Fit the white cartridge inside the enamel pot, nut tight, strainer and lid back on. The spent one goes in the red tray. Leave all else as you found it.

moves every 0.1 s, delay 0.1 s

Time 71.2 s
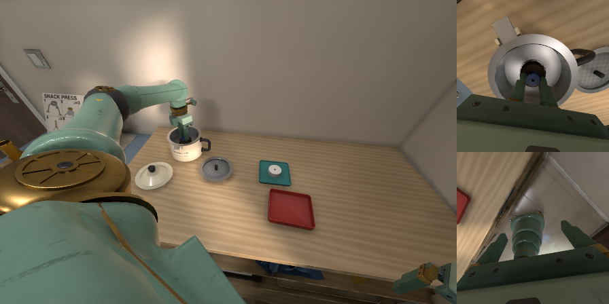C542 R586600260500600499567500426110e618533195 L451623414500600500577500436026e428550348 E548542

L501500500501440500500
L500500500501440500500
L500500500501440501500
L500501500500440501500
L500501500500441500500
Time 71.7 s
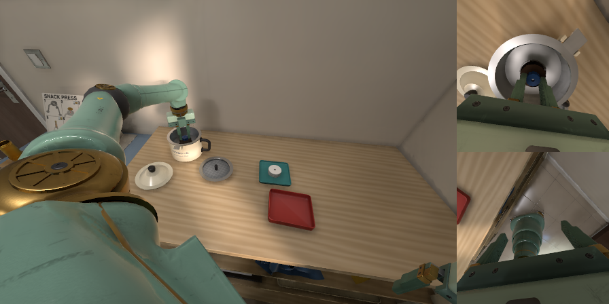C542 R586600260500600499567500426110e618533195 L451623414500600500591500542026e428549348 E548542

L500501500500440501500e502496500
L499501500500440501500
L499501499500444501500
L499501499500465501500
hold
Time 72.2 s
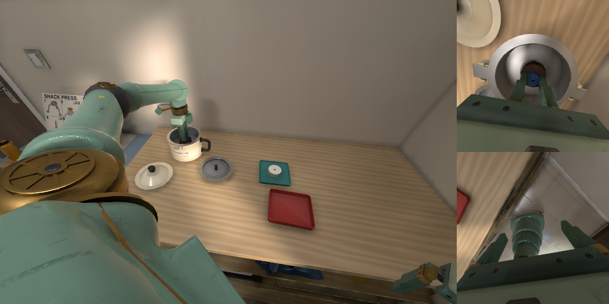C542 R586600260500600499567500426110e618533195 L451623415500600500504500600026e429548348 E548542

hold
L499501499500500500500
hold
hold
L499501500500526500514
L499501500500551500510
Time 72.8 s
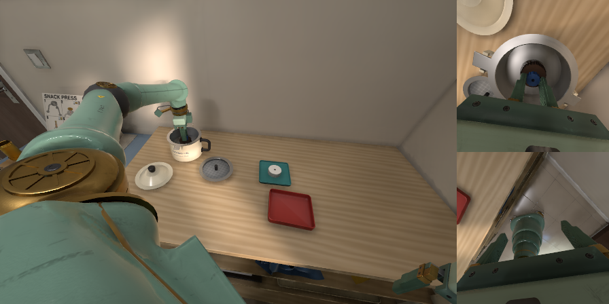C542 R586600260500600499567500426110e618533195 L451623415500600500497500600029e429548348 E548542

L500500500500560500500
L500499499499560500500
L500499499499560500500
L500499500500560500500e499499499
L500499500500560499500
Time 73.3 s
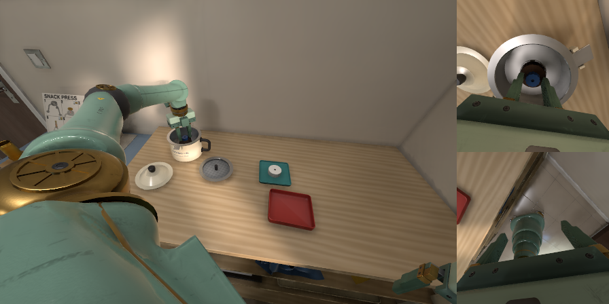C542 R586600260500600499567500426110e618533195 L451624414500600500588500547036e429549348 E548542

L499499500499559500500
L499500500499559500500
L500500500500560500500
L500499500500560500500
L500499499500560500500
